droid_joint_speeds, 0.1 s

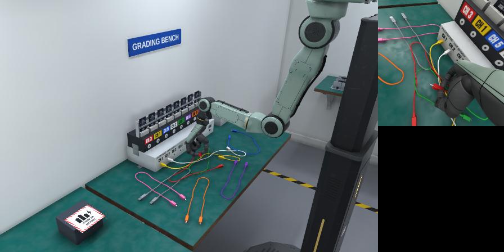R joints -7 9 88 11 -90 -22, 502 103 48, -44 -11 -89, 75 50 -44, 0, tips 23 45 128, 24 71 130, 8 54 76, -14 52 67. Torso joints 779. Base. Camera -301 1133 860, 58 -68 -45, -75 -66 2

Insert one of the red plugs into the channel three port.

[-0.06, 0.00, 0.02, -0.19, 0.06, 1.23, 1.00, 0.000, 0.000, 0.000, 0.000, 0.000, 0.000, 0.000, 0.000, 0.000, 0.000, 0.000, 0.000, 0.000, 0.000, 0.000, 0.00]
